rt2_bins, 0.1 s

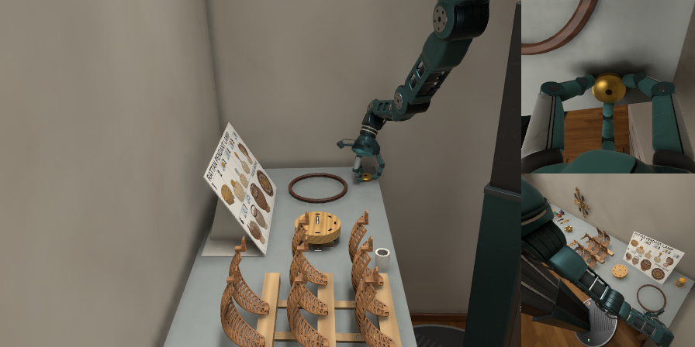R 447 -193 16, 0 0 -100, -5 -100 0, 49, tips 0 -31 153, 29 17 152, -29 17 152. Base. Camera -406 1245 855, 62 -65 -44, -74 -67 -7

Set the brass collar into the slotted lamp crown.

0 128 128 128 128 128 128 201 128 129 127 126 127 127 130 127 127 128 128 128
